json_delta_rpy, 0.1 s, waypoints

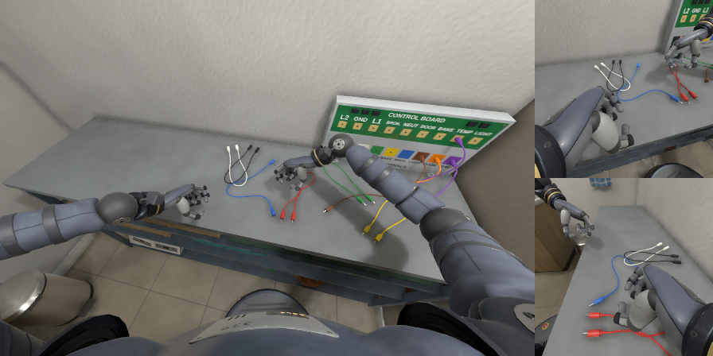R 488 -79 83, -47 34 -82, 60 80 -1, 13, tips 17 27 106, 17 67 108, 7 43 74, -10 40 66, -22 39 59. L 411 182 90, -10 -56 -82, -98 18 0, 13, tips 17 -27 107, 17 -67 107, 7 -44 74, -10 -40 66, -22 -39 60. Base. Head -2 52. Camera 125 -2 597, 62 -2 -79, -3 -100 0

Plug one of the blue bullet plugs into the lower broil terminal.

{"right": {"position": {"x": -3.6, "y": 9.1, "z": -1.9}, "rotation": {"roll": 0.1, "pitch": 0.0, "yaw": 9.5}, "thumb": {"thumb_x": 0.7, "thumb_y": -0.3, "thumb_z": 0.0}, "index": {"index_x": -0.3, "index_y": -1.3, "index_z": 0.4}, "middle": {"middle_x": 0.0, "middle_y": 0.1, "middle_z": -0.6}, "ring": {"ring_x": 0.0, "ring_y": 0.1, "ring_z": -0.1}, "little": {"little_x": 0.2, "little_y": -0.1, "little_z": 0.0}}, "left": {"position": {"x": -0.3, "y": -0.9, "z": 0.7}, "rotation": {"roll": 0.1, "pitch": 0.1, "yaw": -0.9}, "thumb": {"thumb_x": 0.0, "thumb_y": 0.1, "thumb_z": 1.0}, "index": {"index_x": 0.7, "index_y": -0.3, "index_z": 0.1}, "middle": {"middle_x": 0.0, "middle_y": 0.0, "middle_z": 0.1}, "ring": {"ring_x": 0.0, "ring_y": -0.2, "ring_z": 0.0}, "little": {"little_x": 0.5, "little_y": -0.1, "little_z": -0.6}}, "base": {"forward": 0.2, "left": 0.0, "turn_left": 0.1}}
